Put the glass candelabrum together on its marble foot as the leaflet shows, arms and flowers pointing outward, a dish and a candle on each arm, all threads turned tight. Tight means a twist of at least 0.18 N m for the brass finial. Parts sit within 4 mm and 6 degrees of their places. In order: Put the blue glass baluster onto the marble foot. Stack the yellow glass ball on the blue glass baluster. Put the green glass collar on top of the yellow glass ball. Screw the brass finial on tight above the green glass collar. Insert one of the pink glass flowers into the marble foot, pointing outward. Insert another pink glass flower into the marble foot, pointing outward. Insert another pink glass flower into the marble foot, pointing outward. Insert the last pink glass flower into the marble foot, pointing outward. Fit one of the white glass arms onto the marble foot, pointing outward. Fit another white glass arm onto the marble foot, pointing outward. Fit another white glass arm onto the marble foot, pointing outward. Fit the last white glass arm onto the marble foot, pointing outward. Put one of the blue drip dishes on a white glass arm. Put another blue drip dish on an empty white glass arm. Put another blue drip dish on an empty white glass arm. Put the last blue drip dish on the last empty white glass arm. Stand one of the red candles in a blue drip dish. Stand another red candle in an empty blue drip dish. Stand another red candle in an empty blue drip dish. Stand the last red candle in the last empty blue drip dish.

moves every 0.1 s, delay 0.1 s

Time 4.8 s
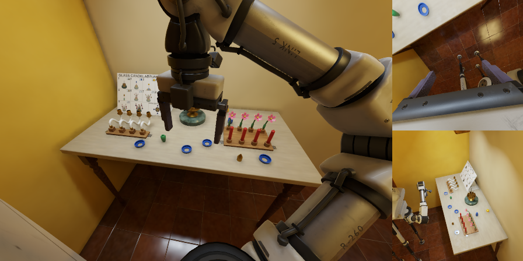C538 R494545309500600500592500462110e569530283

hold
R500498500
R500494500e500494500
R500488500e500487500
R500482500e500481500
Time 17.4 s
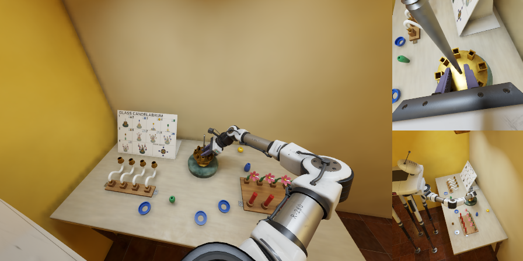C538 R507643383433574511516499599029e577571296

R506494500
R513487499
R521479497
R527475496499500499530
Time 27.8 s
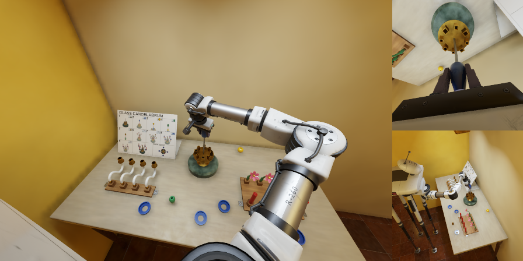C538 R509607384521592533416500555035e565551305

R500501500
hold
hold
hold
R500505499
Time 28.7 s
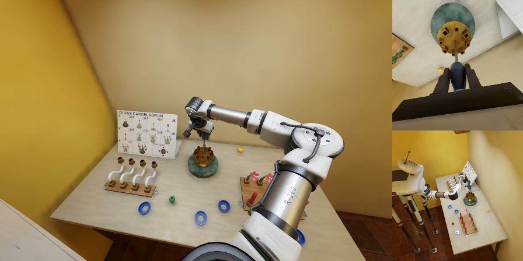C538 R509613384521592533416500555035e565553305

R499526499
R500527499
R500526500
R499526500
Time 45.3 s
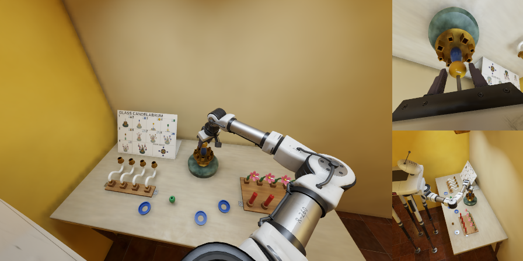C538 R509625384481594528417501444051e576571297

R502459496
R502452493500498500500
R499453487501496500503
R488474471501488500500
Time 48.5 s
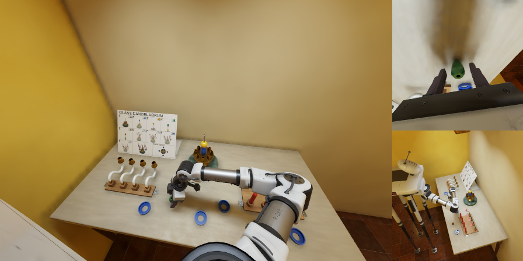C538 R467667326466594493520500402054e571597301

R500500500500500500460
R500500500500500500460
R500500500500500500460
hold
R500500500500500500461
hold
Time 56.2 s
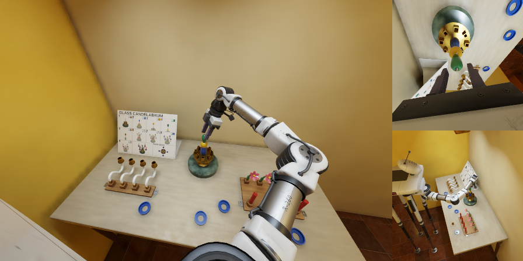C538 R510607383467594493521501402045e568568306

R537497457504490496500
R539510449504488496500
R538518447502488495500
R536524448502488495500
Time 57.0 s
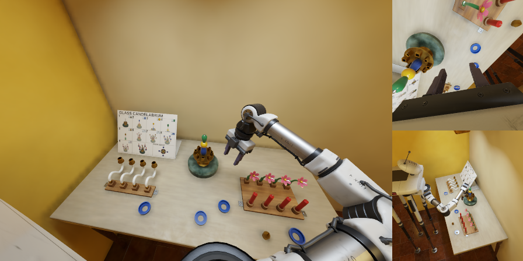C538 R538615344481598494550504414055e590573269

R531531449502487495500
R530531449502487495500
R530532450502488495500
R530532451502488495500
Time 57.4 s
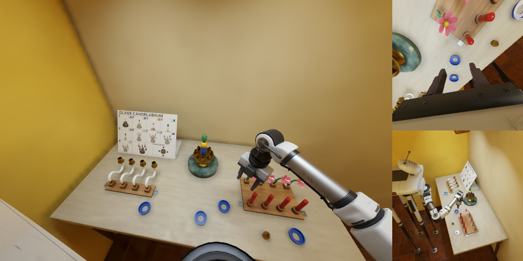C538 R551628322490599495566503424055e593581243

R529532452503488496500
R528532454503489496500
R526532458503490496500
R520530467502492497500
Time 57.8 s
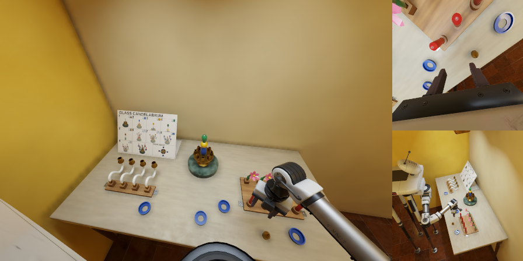C538 R564642301497600498578501437055e588587215

R514527477501494498500
R508523487
R504518494501499499500
R502510498
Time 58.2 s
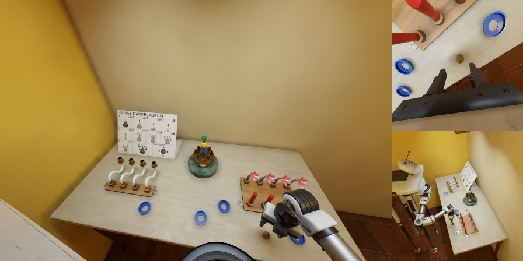C538 R570654290500600500583500444055e581591201

hold
hold
hold
R502507500
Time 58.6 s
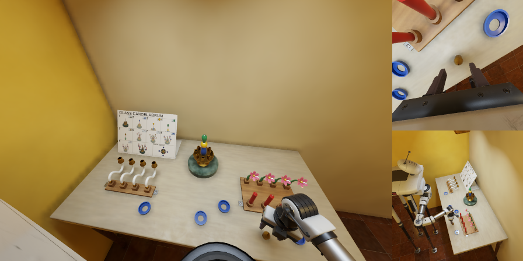C538 R571657290500600501583500445055e580592200

R504515500499499500500e499510501
R503522501e499513502
R501526501500500500500
R500524500
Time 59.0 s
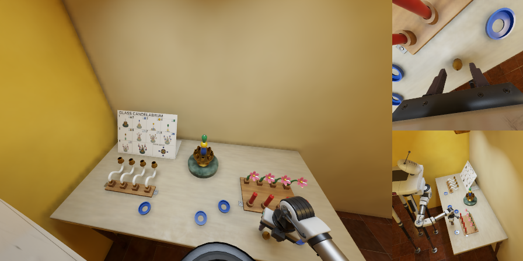C538 R572664290500600500584500445055e580595200

R500519500
R500514500
R500510500
R500505500
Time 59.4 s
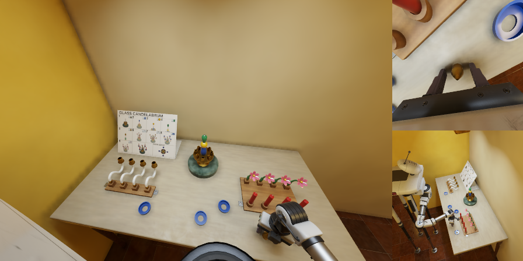C538 R572672290500600500584500445055e579599201

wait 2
R500500500500500500460
R500500500500500500460
R500500500500500500460
hold
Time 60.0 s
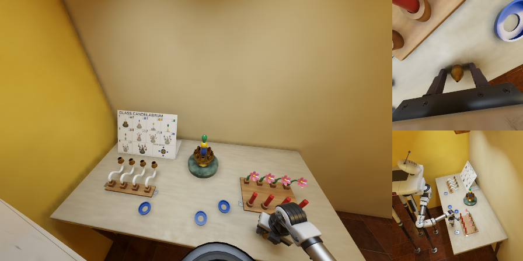C538 R572672290500600500584500445050e579599201

R500500500500500500460
R500500500500500500472
hold
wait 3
R499490501
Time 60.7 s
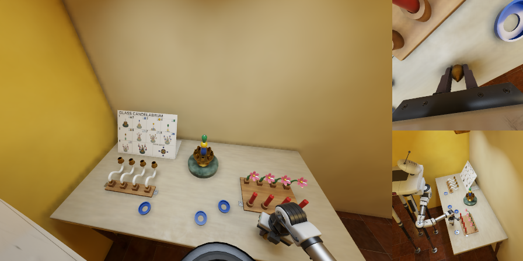C538 R572672290500600500584500445026e579599201

R496479504500499500500e503495503
R488471512500497500500
R480466522499496500500
R473463531499495501500
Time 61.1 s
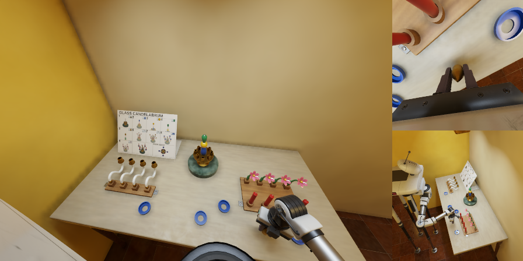C538 R569663293500600500585500447026e581597203

R467462537499493501500e521492552
R465462541500492501500
R465463543500492501500
R466464544500492500500
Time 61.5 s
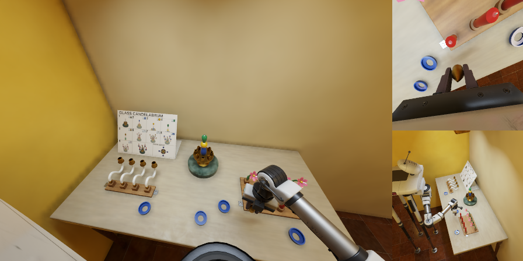C538 R555647310499600499590500456026e590592224

R467464546500492500500
R468465547500491501500
R469466548500491501500
R470466549500491500500
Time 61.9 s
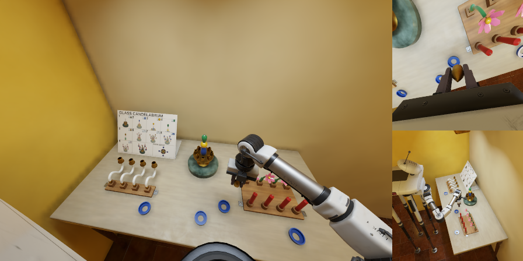C538 R541631330499600498595501468026e593584253

R470466550501492500500e483466560
R471467550501492500500e479465555
R471467551501491500500e475472552
R472468552501491500500
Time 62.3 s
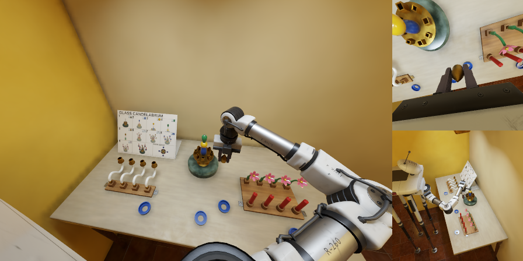C538 R528617351499600498598500480026e586571280

R472469552501491500500
R472472551501491499500
R473475549502492499500
R478484542502493499500
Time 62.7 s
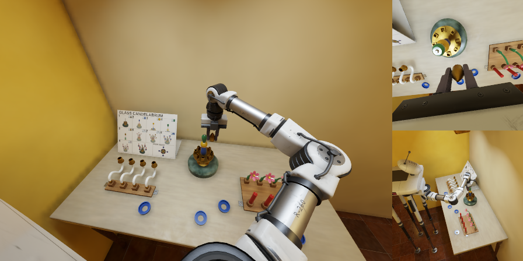C538 R516603373500600499600500494026e572563301

R484494534501495500500
R490504522501497500500
R495511512501498500500
R499509505
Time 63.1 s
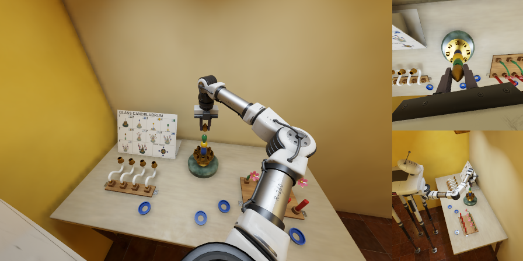C538 R509601386500600500600500500026e560560313

R501504501
hold
hold
R501501496
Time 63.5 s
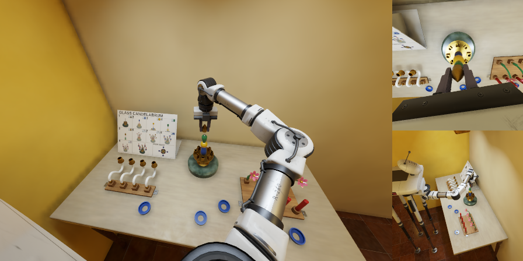C538 R509603387500600500600500501026e559562313

R501503492
R500504492
R499505494
R500503497500500499500
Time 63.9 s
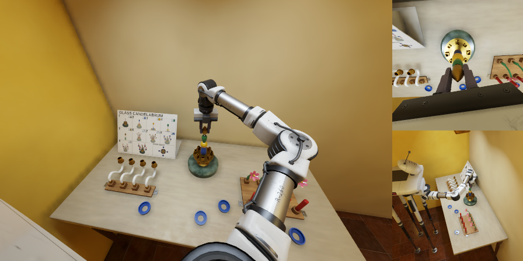C538 R509605384500600501600500501026e561562312

hold
R500500500500500500500
R500500500
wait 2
R500500500
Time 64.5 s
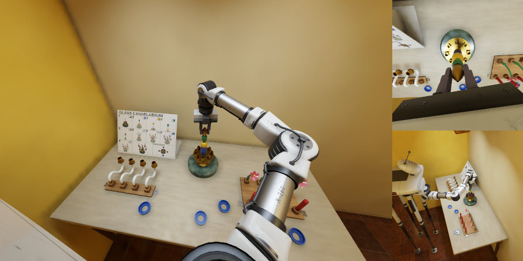C538 R509605384500600501600500501026e562563312

R500502500
R500504500
R500505500
R500506500
R500505500
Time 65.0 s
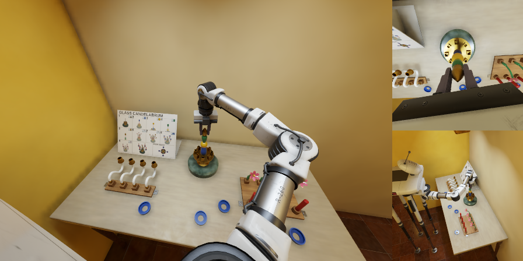C538 R509607384500600501600500501026e562563312

R500500500
hold
hold
hold
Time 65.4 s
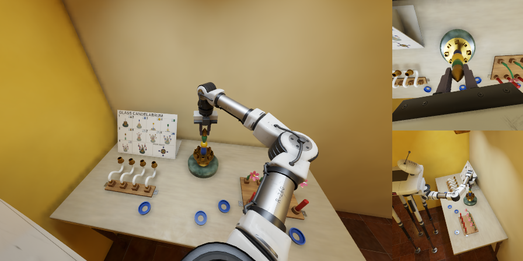C538 R509607384500600501600500501026e562564312

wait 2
R500500500500506500500
R500500500500523500500
R500500500500540500500
R500500500500547500500
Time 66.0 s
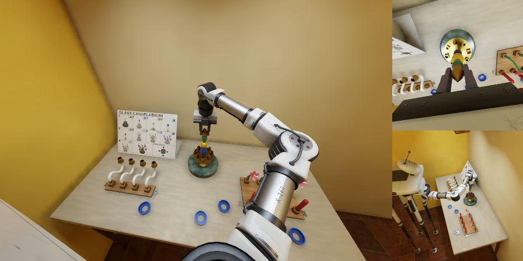C538 R509607384500600501598500478026e562563312

R500501500500547500500
R500500500500547500500
R500500500500548500500
R500501500500548500500
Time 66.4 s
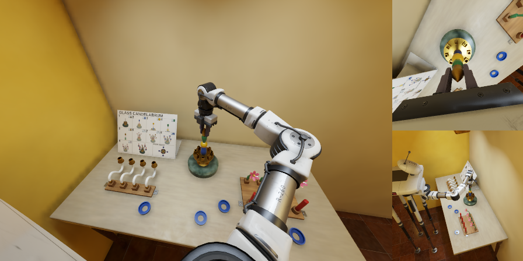C538 R509607384500600501561500420026e562561311

R500501500500548500500
R500501500500547500500
R500500500500547500500
R500501500500548500500
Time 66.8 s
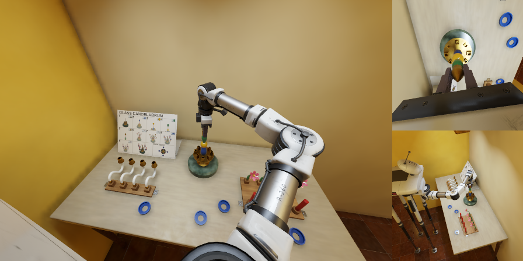C538 R509607384500600500495500400026e562558311

R500501500500548500500
R500501500500548500500
R500501500500547500500
R500501500500547500500
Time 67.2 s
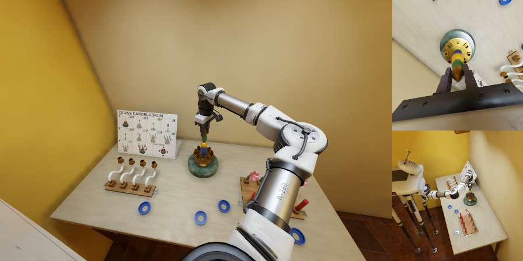C538 R509607384500600500431501428026e561555310

R500501500500548500500
R500501500500548500500
R500500500500548500500
R500500500500548500500
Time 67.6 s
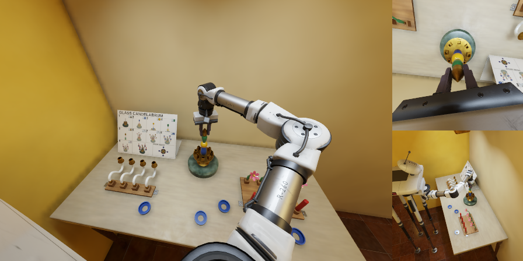C538 R509607384500600500401500489026e560551309

R500501500500547500500
R501501500500547500500
R501501500500548500500
R501500500500548500500
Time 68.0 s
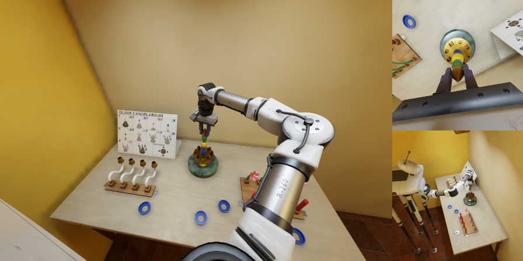C538 R509607384500600501417500556026e559547308

R501501500500548500500
R501501500500547500500
R501501500500547500500
R501501500500548500500
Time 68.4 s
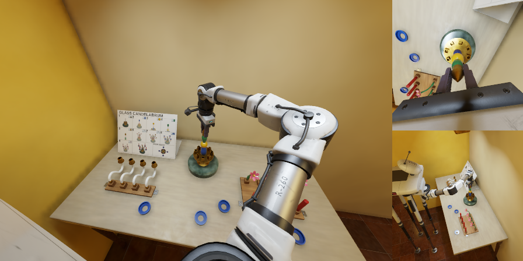C538 R509607384500600501473499596026e558542307

R501501500500548500500
R501501499500548499500
R501501499500540499500
R501501499500522500500
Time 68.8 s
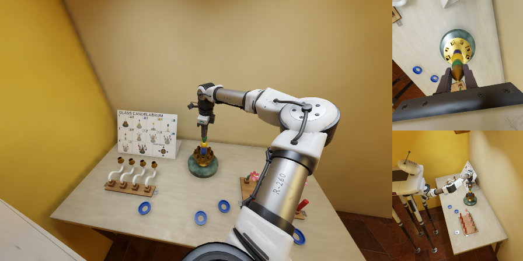C538 R509607384500600501541499591026e555537306

R501501499500507500500
hold
hold
R501500499
R501497499e502503500
